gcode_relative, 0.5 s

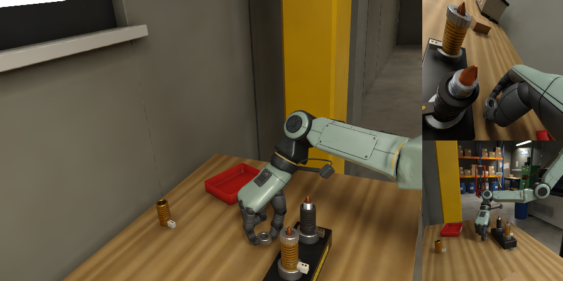R 627 -185 20, 0 0 -100, 70 72 0, 15, tips 19 33 149, 21 79 150, 8 54 76, -13 51 67. Base. Camera 403 431 553, 44 -81 -39, -90 -43 -11

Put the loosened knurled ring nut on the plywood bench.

G91 G1 X0.2 Y-0.3 Z1.7 A0.0 B0.0 C0.0 S17.3
M100 (thumb) -2.4 -18.1 4.2
M100 (index) -1.4 16.7 4.3
M100 (ring) 0.0 -1.1 0.6
